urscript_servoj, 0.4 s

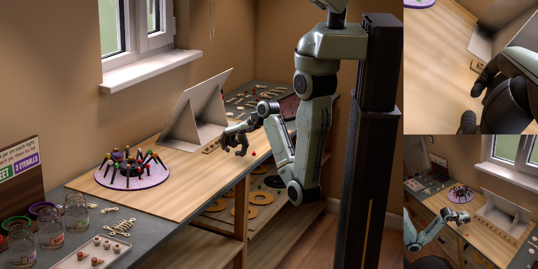R joints 58 -4 142 17 -99 -17, 354 -282 38, 8 -4 -100, 85 -52 9, 13, tips 22 34 129, 24 79 131, 8 52 90, -14 48 80. Torso joints 479. Base. Camera 281 1857 979, 9 -92 -37, -100 -10 1
servoj([1.0050, -0.0660, 2.4856, 0.3025, -1.7319, -0.2928])
rq_move(227)
set_thumb([0.022, 0.034, 0.129])
set_index([0.024, 0.079, 0.131])
set_middle([0.008, 0.052, 0.090])
set_ring([-0.014, 0.048, 0.080])
set_torso([0.479])
set_base([0.000, 0.000, 0.0000])

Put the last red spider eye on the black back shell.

servoj([1.2757, 0.0431, 2.4193, 0.4372, -1.8997, -0.4433])
set_thumb([0.023, 0.034, 0.129])
set_base([0.000, 0.000, 0.0001])
